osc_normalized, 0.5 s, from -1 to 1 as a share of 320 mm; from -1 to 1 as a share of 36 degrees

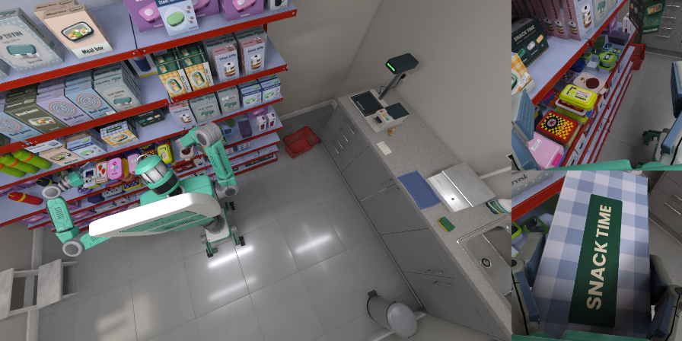R 466 -228 373, 51 -66 -56, -79 -61 0, 92. L 345 444 497, 48 -84 -25, -84 -52 13, 116. Base. Camera -390 -343 1529, 38 -11 -92, -31 -95 -1

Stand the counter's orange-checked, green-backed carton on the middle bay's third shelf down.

[0.000, 0.001, 0.000, 0.000, 0.000, 0.000, -0.50, 0.000, 0.001, 0.000, 0.000, 0.000, 0.000, -1.00, -0.038, 0.410, 0.204]
